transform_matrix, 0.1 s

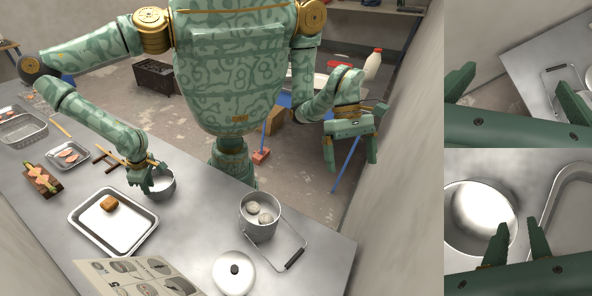R 230 -354 78, -1 0 -100, 94 -33 -1, 26. L 449 214 270, 57 1 -82, 0 -100 -1, 110. Base. Camera 786 -204 699, -74 16 -66, 23 97 -2
right matrix: 0.331 0.944 -0.009 0.230 0.944 -0.331 0.002 -0.354 -0.001 -0.009 -1.000 0.078; gripper: 0.026
left matrix: 0.823 0.003 0.568 0.449 -0.003 -1.000 0.010 0.214 0.568 -0.010 -0.823 0.270; gripper: 0.110
base: 0.000 0.000 0.000

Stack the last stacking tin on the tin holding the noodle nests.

right matrix: 0.332 0.943 -0.007 0.231 0.943 -0.332 0.001 -0.348 -0.001 -0.007 -1.000 0.067
left matrix: 0.823 0.003 0.568 0.450 -0.003 -1.000 0.010 0.214 0.568 -0.010 -0.823 0.269
